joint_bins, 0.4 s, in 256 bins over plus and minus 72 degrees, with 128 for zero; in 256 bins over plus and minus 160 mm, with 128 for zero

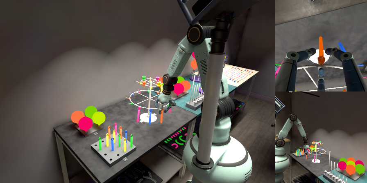R joints 10 16 134 10 16 -68, 365 -62 937, 14 0 -99, 66 75 10, 54, tips 0 -24 147, 18 11 147, -51 30 147. Torso joints 305. Base. Camera -279 831 1579, 64 -64 -42, -69 -72 4

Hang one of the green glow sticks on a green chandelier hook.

128 127 128 127 129 129 101 128 128 128 129 128 128 128 128 128 128 128 128 128
